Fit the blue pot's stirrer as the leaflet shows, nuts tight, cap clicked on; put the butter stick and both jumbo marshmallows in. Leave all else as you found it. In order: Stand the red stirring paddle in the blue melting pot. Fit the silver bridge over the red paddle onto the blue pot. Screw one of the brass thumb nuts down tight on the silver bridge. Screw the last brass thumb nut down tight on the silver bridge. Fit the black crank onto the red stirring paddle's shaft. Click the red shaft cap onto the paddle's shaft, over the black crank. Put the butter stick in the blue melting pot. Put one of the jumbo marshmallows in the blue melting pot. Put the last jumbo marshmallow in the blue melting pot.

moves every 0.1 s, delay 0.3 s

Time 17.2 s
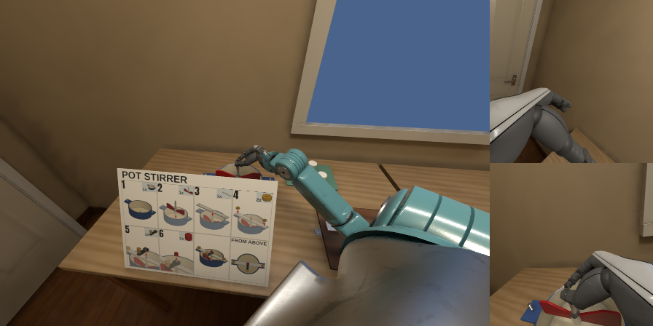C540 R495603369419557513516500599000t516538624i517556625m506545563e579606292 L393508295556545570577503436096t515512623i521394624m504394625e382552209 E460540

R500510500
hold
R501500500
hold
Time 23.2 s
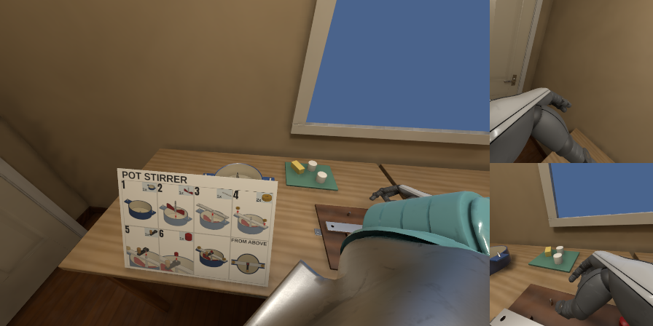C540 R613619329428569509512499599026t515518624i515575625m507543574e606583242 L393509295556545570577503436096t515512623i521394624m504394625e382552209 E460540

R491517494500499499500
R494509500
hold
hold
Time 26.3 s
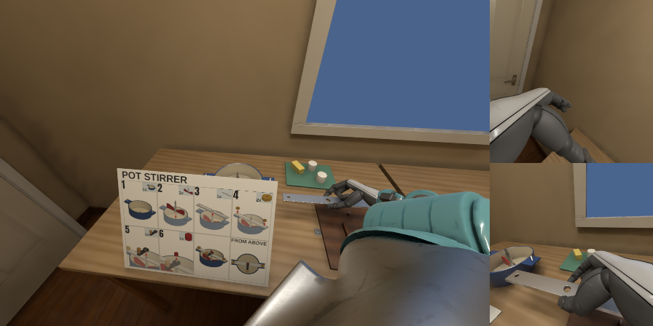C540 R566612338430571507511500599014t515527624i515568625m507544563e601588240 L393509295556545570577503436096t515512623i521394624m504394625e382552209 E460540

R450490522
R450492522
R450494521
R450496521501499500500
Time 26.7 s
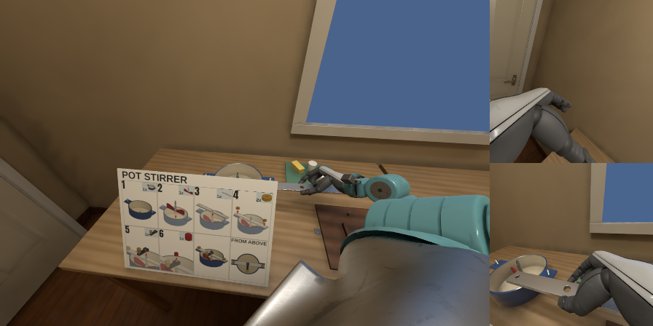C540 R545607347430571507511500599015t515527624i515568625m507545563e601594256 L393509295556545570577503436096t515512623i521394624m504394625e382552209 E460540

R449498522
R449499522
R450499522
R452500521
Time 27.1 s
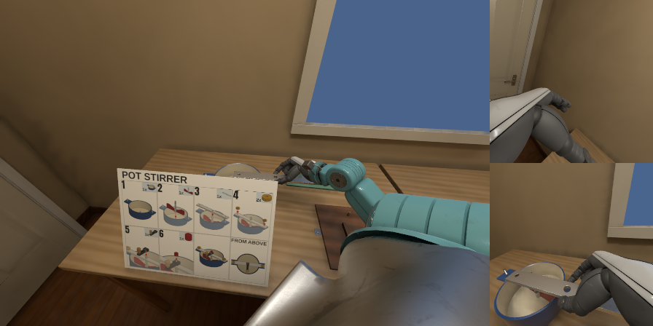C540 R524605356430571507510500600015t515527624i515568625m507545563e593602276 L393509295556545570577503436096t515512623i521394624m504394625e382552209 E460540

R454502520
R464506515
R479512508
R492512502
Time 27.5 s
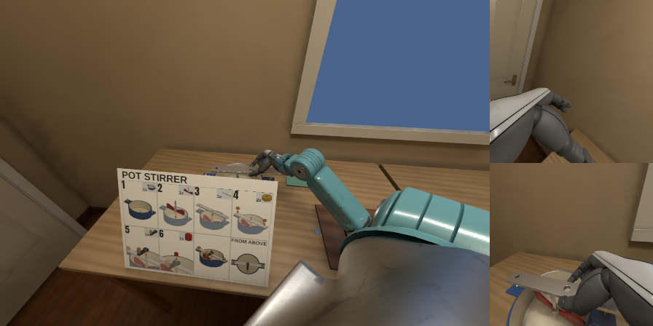C540 R503605366430571507510500600015t515527624i515568625m507545563e578606293 L393509295556545570577503436096t515512623i521394624m504394625e382552209 E460540

R498507500
hold
hold
hold
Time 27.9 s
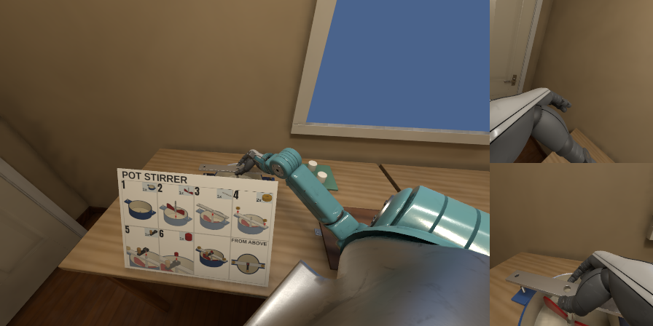C540 R495609369430571507510500600015t515527624i515568625m507545563e573608294 L393509295556545570577503436096t515512623i521394624m504394625e382552209 E460540

hold
R501501499500500501500
R501505499
R501509499
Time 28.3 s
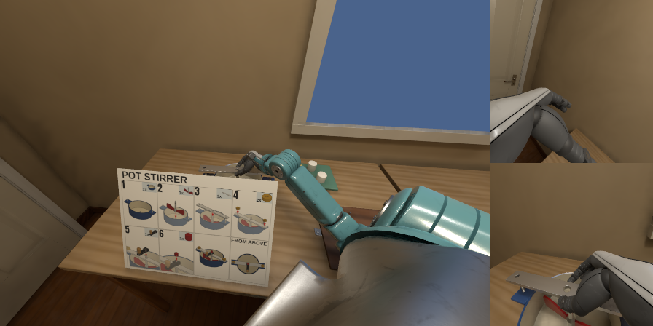C540 R495610369430571507510500600015t515527624i515568625m507545563e573608294 L393509295556545570577503436096t515512623i521394624m504394625e382552209 E460540

R500510500
R500509500
R500506500
hold
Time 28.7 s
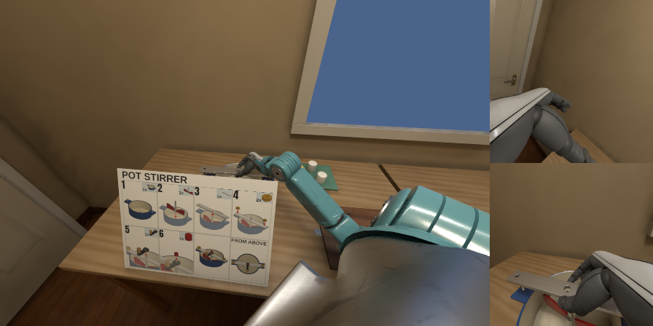C540 R495612368429570507510500600015t515527624i515568625m507545563e574609292 L393509295556545570577503436096t515512623i521394624m504394625e382552209 E460540

hold
hold
R500499500500501500500
R500500500500501499500
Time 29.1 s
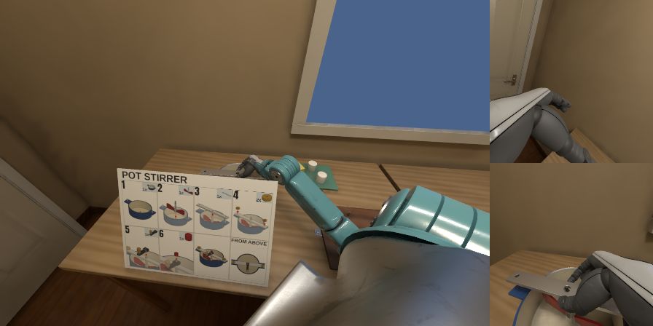C540 R495615369429570507510500600015t515527624i515568625m507545563e574609291 L393509295556545570577503436096t515512623i521394624m504394625e382552209 E460540

R499502500
R500504500
R500505500
R500505500
R500506500
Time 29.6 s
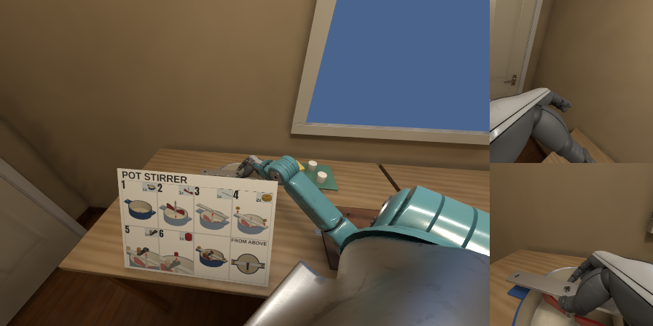C540 R495615369430571508511500599015t515527624i515568625m507545563e573609291 L393509295556545570577503436096t515512623i521394624m504394625e382552209 E460540

R501506500
R501506500
R500505500
R500505500
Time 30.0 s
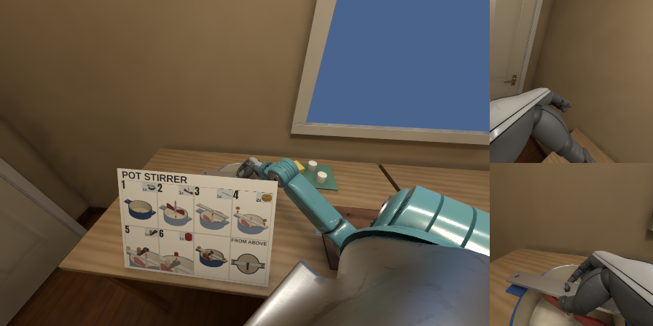C540 R495618369430571508511500599015t515527624i515568625m507545563e573610290 L393509295556545570577503436096t515512623i521394624m504394625e382552209 E460540

R500505500
R500505500
hold
hold
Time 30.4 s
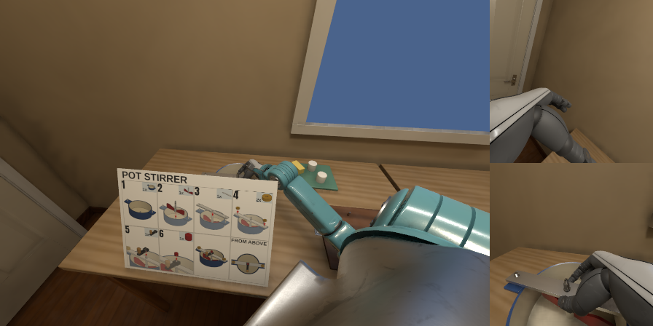C540 R495620369430571508511500599015t515527624i515568625m507545563e573610289 L393509295556545570577503436096t515512623i521394624m504394625e382552209 E460540

Rt503514496
R500501500t501507499i501493499
Rt499500500i500501500
Rt500499500
Rt500498500i500502500
Rt500498500i500502500
Rt500497500i500503500
Ri500502500
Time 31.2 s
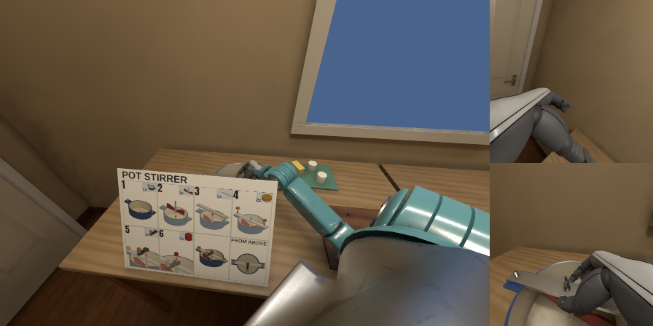C540 R495621369430571508511500599018t515524624i515570625m507545563e573610288 L393509295556545570577503436096t515512623i521394624m504394625e382552209 E460540

Rt500497500m500499505
Rm500499506
Rt500499500m500500506
R500494500t500496500i500503500m500500506
R501486499t500499500i500501500m500500506
R507480497500498499500t500499500i500501500
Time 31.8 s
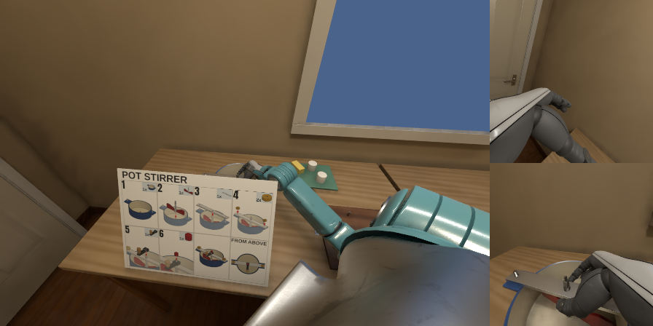C540 R495621369430571508511500599022t515521624i515573625m507543567e573610288 L393509295556545570577503436096t515512623i521394624m504394625e382552209 E460540

R517479494502494497500
R529482490504489495500
R538485486505485493500
R543487483506483492500
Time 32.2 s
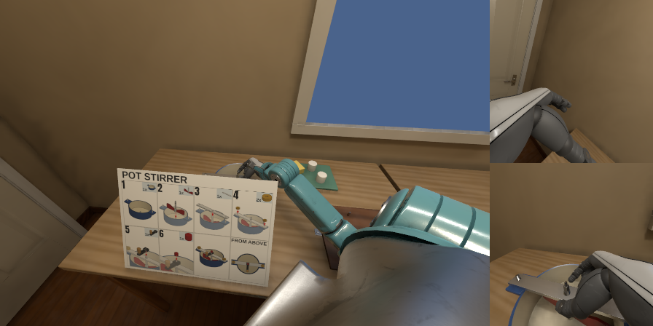C540 R497615368430572507509499600024t515519624i515574625m507543574e577608291 L393509295556545570577503436096t515512623i521394624m504394625e382552209 E460540

R544488482506483492500
R544489482506483492500
R543489482506483492500
R542491481506482493500
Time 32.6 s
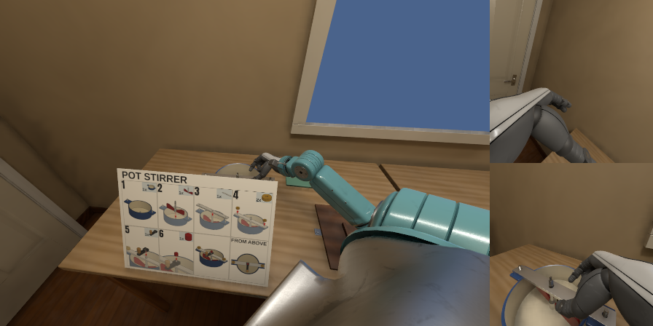C540 R513609361438578499487491599024t515519624i515574625m507544574e598595287 L393509295556545570577503436096t515512623i521394624m504394625e382552209 E460540

R541493479506482493500
R540496477506483492500
R539499474506483492500
R537502472505482492500
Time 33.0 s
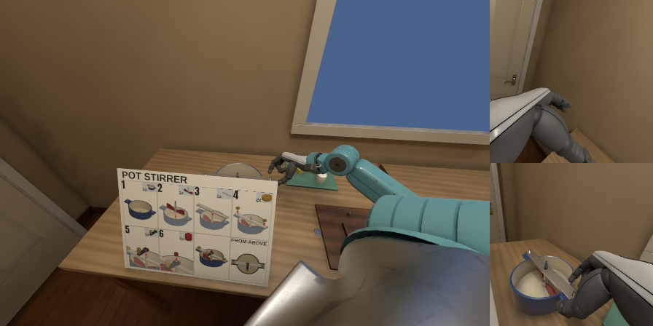C540 R532605353448585492462485591024t515519624i515574625m507544574e610582277 L393509295556545570577503436096t515512623i521394624m504394625e382552209 E460540

R535505471505482492500
R533507469506483492500e495507472
R532510466506483492500e490512471
R530512465505482492500e491509471
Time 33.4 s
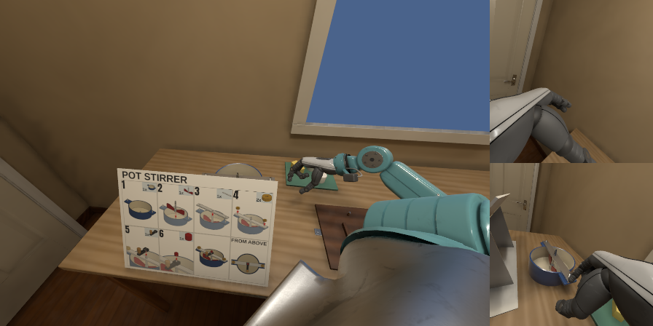C540 R548605342461591488439483577024t515519624i515574625m507544574e613579266 L393509295556545570577503436096t515512623i521394624m504394625e382552209 E460540

R529514463505482491500e489509472
R528516462505483491500e489507470
R527517461505483492500e486509470
R527517461505482492500e485507470
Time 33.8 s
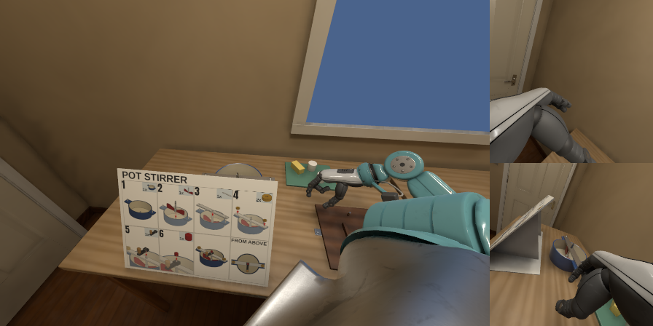C540 R562609329474596489420485558024t515519624i515574625m507544574e609583253 L393509295556545570577503436096t515512623i521394624m504394625e382552209 E460540

R527518461506482492500
R523522466505483492500
R516526475505484492500
R509526486504487493500
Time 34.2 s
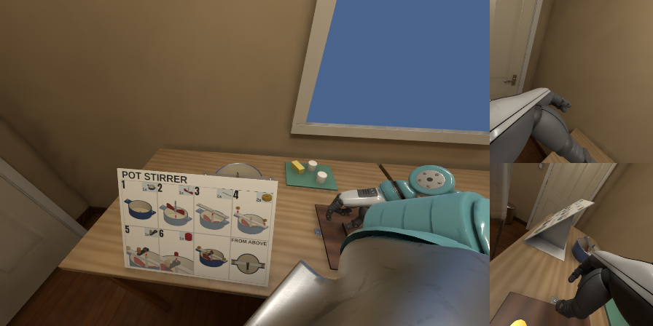C540 R574616313488599494407491536024t515519624i515574625m507544574e604585240 L393509295556545569577503436096t515512623i521394624m504394625e382552209 E460540

R504523493503490495500
R501515498
R500506500500498499500
hold
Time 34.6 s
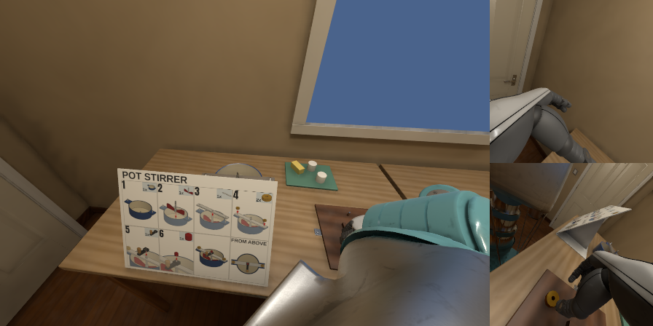C540 R580626304499600499401499515024t515519624i515574625m507544574e601584234 L393509295556545570577503436096t515512623i521394624m504394625e382552209 E460540

hold
R500507500
R501514499t500503500i500497500
R501516499t500506500i500495500
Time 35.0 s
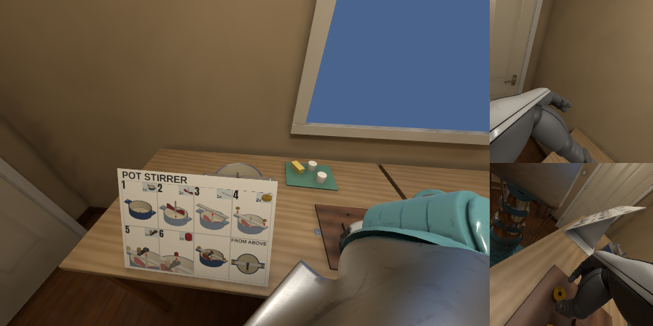C540 R580628304500600500401500512024t515519624i515574625m507544574e601585235 L393509295556545570577503436096t515512623i521394624m504394625e382552209 E460540

R500514500i500495500
R500509500t500505500i500495500
R500504500t500504500i500495500
R500501500t500504500i500495500
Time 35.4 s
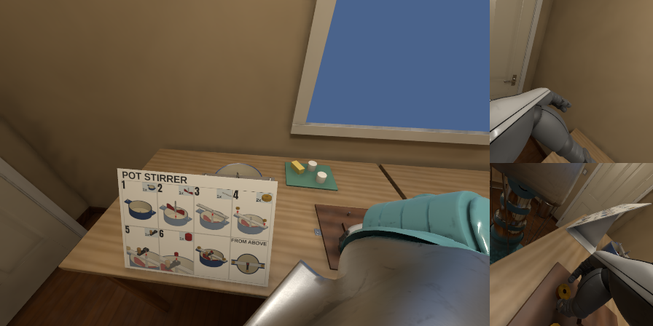C540 R581634303500600499401500512019t515523624i515571625m507544574e600586235 L393509295556545570577503436096t515512623i521394624m504394625e382552209 E460540

Rt500501500i500499500
Rt501505499i501495499m500500499
Rt501509497i501491497m500500497
Rt501512497i501488497
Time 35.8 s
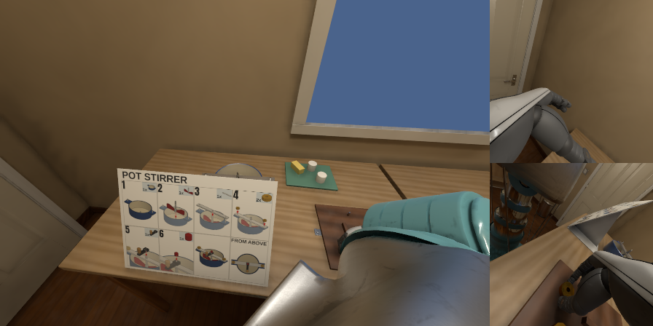C540 R580635303500600500401500512014t515526625i515567626m507544574e599587235 L393509295556545570577503436096t515512623i521394624m504394625e382552209 E460540

R499496501t501511497i501489497m500500497
R497489501t501512497i502489497m500500497
R490484506500499500500m500500497
R478483513500498500500m500500497
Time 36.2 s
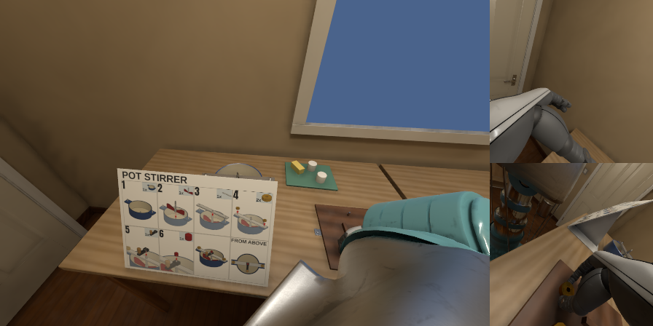C540 R580635303500600500401500512012t515527624i515566625m507544571e599587235 L393509295556545570577503436096t515512623i521394624m504394625e382552209 E460540

R467482519500497500500
R461481523500497500500i501489497m500500497e506511532
R458480524501497501500
R458480524501497501500m500500497
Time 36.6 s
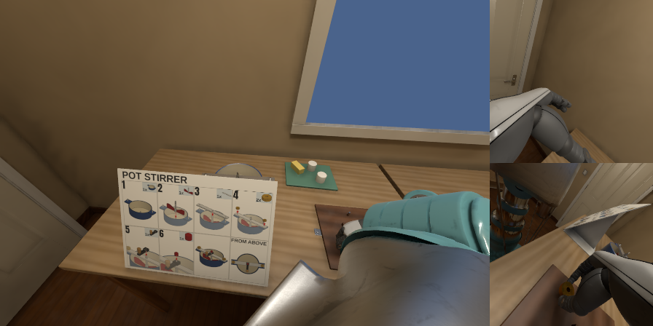C540 R574629307500600500401500510012t515527624i516566625m507544568e602587240 L393509295556545570577503436096t515512623i521394624m504394625e382552209 E460540

R458480524500497500500
R458480524500497500500
R458481524500497501500m500501498
R458481524500497501500
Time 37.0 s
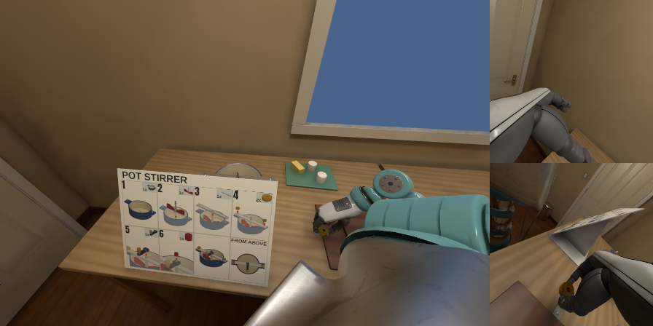C540 R557621317500600500400500506012t515527624i516566625m507544565e604591258 L393509295556545570577503436096t515512623i521394624m504394625e382552209 E460540

R460481523500497501500
R463482522500497501500
R469485518500498501500
R478489513501498500500
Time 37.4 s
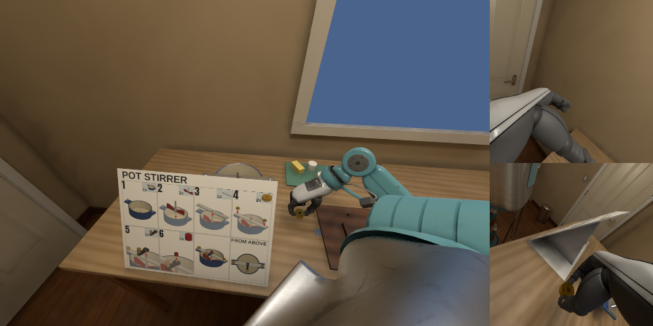C540 R539613327501600500400501501013t515527624i516566625m507545563e604590282 L393509295556545570577503436096t515512623i521394624m504394625e382552209 E460540

R487494507
R495497503
R499499500500500501500
R500500500
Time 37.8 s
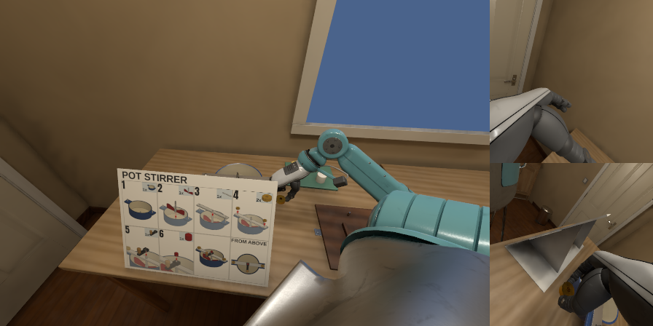C540 R528607334501600500400501498013t515527624i516566625m507545562e602586296 L393509295556545570577503436096t515512623i521394624m504394625e382552209 E460540

hold
hold
R499500500
R497501501e496503502
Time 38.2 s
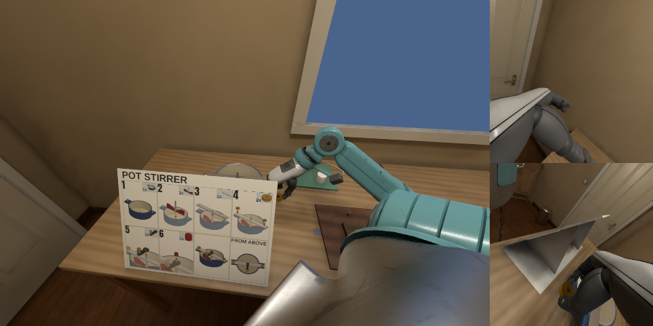C540 R527607334500600500400500498013t515527624i516566625m507545562e601586296 L393509295556545570577503436096t515512623i521394624m504394625e382552209 E460540

R494502502500499500500e494504505
R490503503e492503509
R486503505500498500500e491502512
R483503506500497500500e488502515
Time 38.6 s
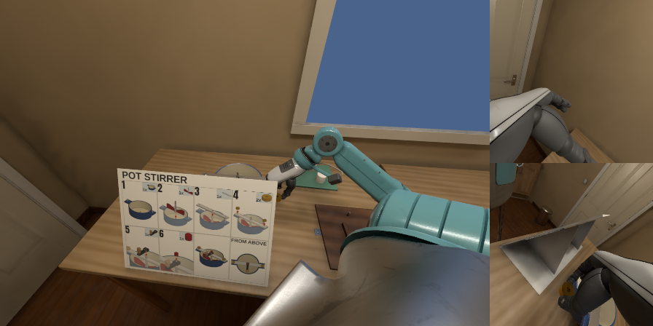C540 R526607335500600500400500497013t515527624i516566625m507545562e600587297 L393509295556545570577503436096t515512623i521394624m504394625e382552209 E460540

R480504506500496500500e486502517
R477504506500496500500e484503518
R474504507500495500500e481502520
R472503507500495501500e479502520
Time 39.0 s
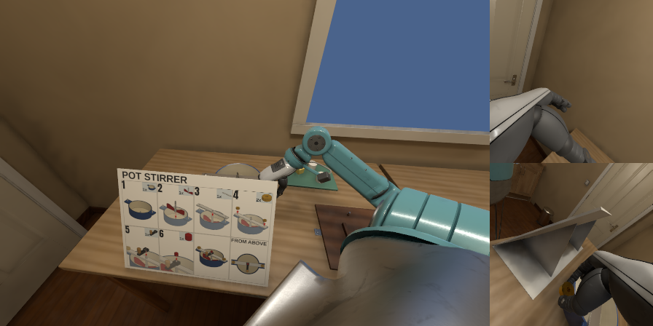C540 R519609337500600500400500493013t515527624i516566625m507545562e595588303 L393509295556545570577503436096t515512623i521394624m504394625e382552209 E460540

R470502507500494501500
R468502507500494501500
R465501507501493500500e471499523
R463500507501492500500e470496524
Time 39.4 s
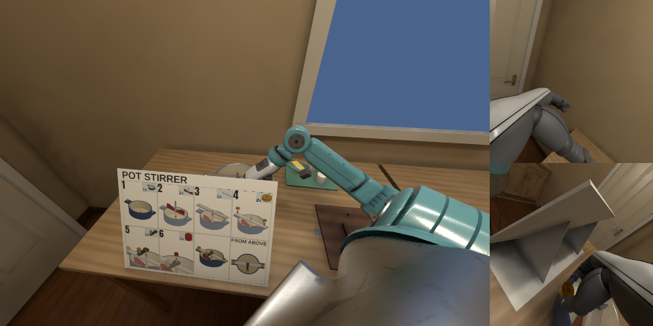C540 R508610340500600499401500486013t515527624i516566625m507545562e587589312 L393509295556545570577503436096t515512623i521394624m504394625e382552209 E460540

R462499508500492501500e468493524
R461498508500492501500e466491523
R460496508500492501500t502512497e465487522
R461495510500492501500e466483522
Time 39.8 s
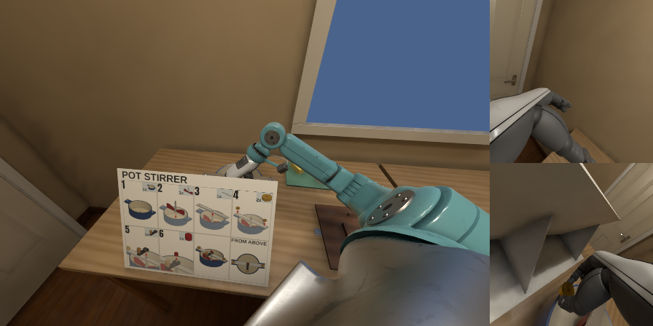C540 R493610343500600500403500475013t515527624i516566625m507545562e574587322 L393509295556545570577503436096t515512623i521394624m504394625e382552209 E460540

R464494512500492500500e467479521
R467492514500493500500e469477520
R470489517501495501500e472474517
R475488521501496501500e475472515
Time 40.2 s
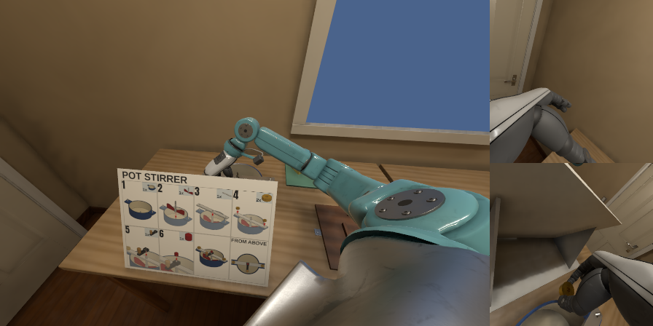C540 R476609347501600499407500463013t515527624i516566625m507545562e559581331 L393509295556545570577503436096t515512623i521394624m504394625e382552209 E460540

R480487523e478471513
R485486525e481472511
R489484526e483472509
R493483525e485474507
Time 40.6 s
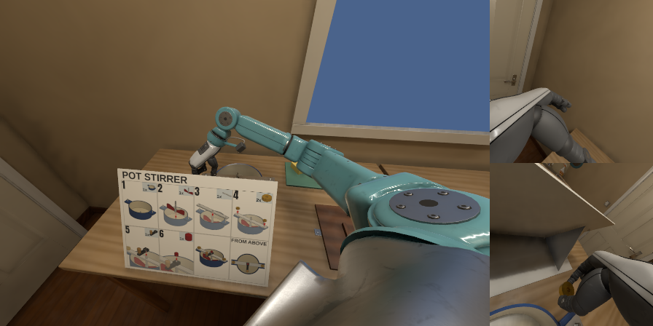C540 R466604355500600500409500458013t515527624i516566625m507545562e548569338 L393509295556545570577503436096t515512623i521394624m504394625e382552209 E460540

R496484523500501500500e487478504
R498486520500502500500e490481503
R499487516e492484502
R500490512501502500500e494488502
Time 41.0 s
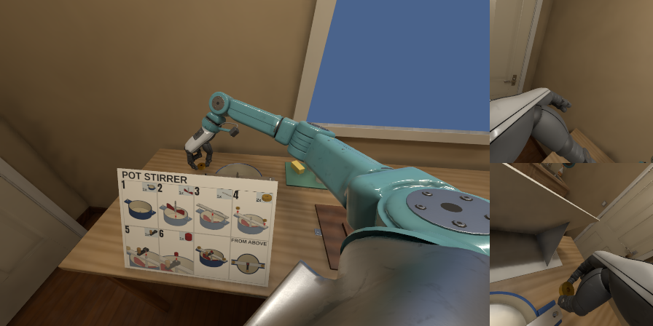C540 R462598366500600500409500458013t515527624i516566625m507545562e541558341 L393509295556545570577503436096t515512623i521394624m504394625e382552209 E460540

R501493509e496492501
R501496505e499496500
R500498502e499498500
hold
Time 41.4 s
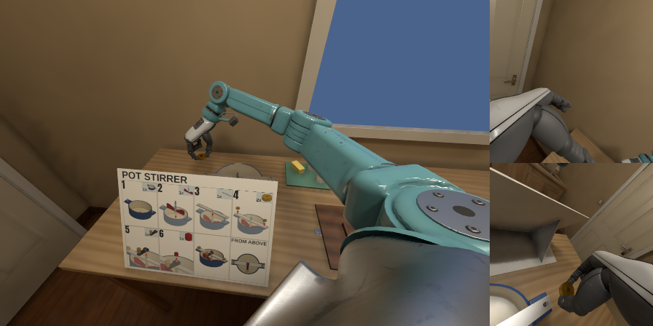C540 R462594371500600500408500460013t515527624i516566625m507545562e539553341 L393509295556545570577503436096t515512623i521394624m504394625e382552209 E460540

hold
hold
R500509500
R500520500
R500533500
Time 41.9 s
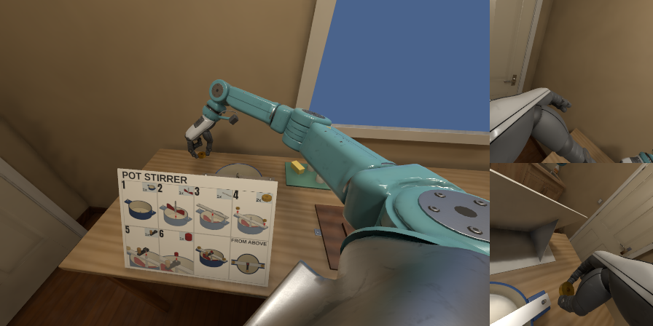C540 R462593372500600501408500460013t515527624i516566625m507545562e538553341 L393509295556545570577503436096t515512623i521394624m504394625e382552209 E460540

R500539500
R500535500
R500525500
R500513500
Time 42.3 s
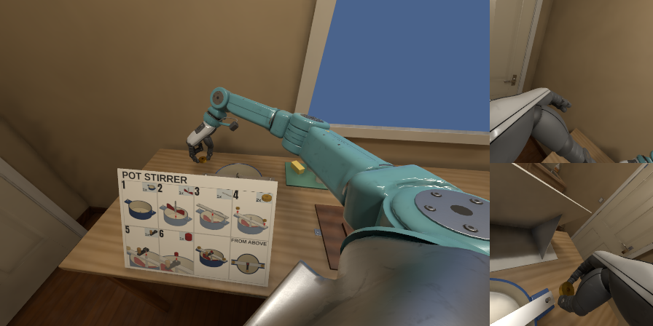C540 R462603372500600500408500460013t515527624i516566625m507545562e538559340 L393509295556545570577503436096t515512623i521394624m504394625e382552209 E460540

hold
hold
hold
hold
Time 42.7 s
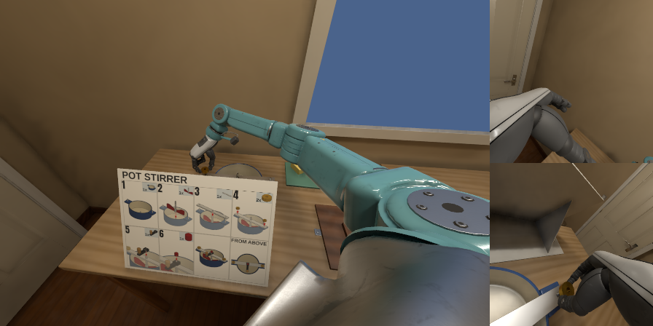C540 R462612372500600500408500460013t515527624i516566625m507545562e537562340 L393509295556545570577503436096t515512623i521394624m504394625e382552209 E460540

R500500500499500501500
R500502500
R500505500
R500506500
R500506500
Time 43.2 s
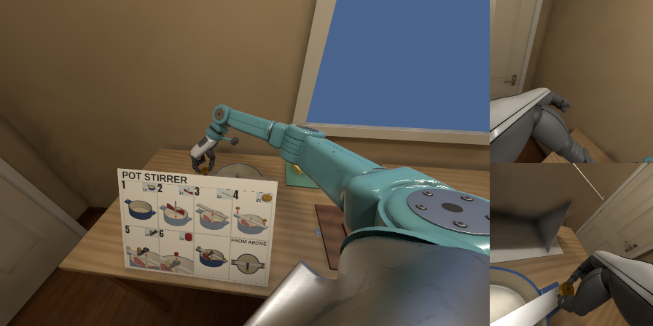C540 R462612372499600500408499461013t515527624i516566625m507545562e537562339 L393509295556545570577503436096t515512623i521394624m504394625e382552209 E460540

R500506500
R500506500
R500505499
hold
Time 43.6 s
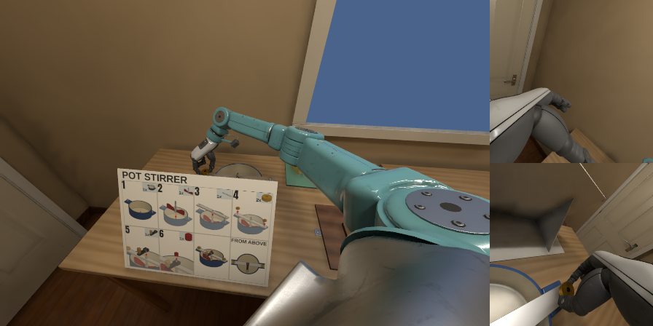C540 R462615372499600500408499460013t515527624i516566625m507545562e537563339 L393509295556545570577503436096t515512623i521394624m504394625e382552209 E460540

hold
R500501501500516499500e519499502
R500501501500531499500
R501501500500538500500
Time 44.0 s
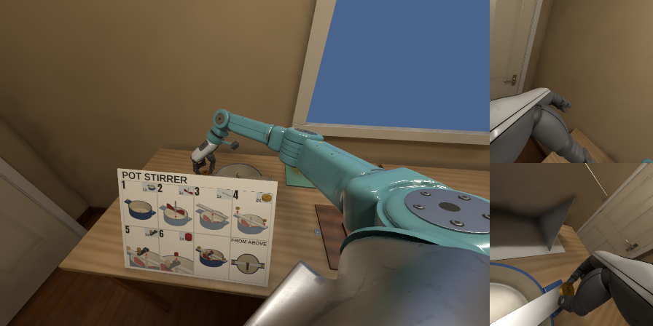C540 R462616372499600500408499461013t515528624i515566625m507545562e537564339 L393509295556545570577503436096t515512623i521394624m504394625e382552209 E460540

R501501500500539501500
R501501500499539501500
R500501499499536501500t503509498i501492498
R500500500499524500500t501503500i500497500
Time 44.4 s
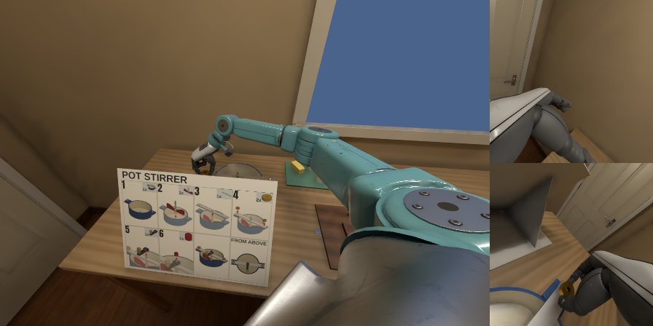C540 R462616372500600500400500508012t515528624i516566625m507545562e550563340 L393509295556545570577503436096t515512623i521394624m504394625e382552209 E460540

R500500500500511500500t500499500i500501500
R500501500500504500500t500498500i500501500
Rt500498500i500501500
R504500498t500498500i500502500
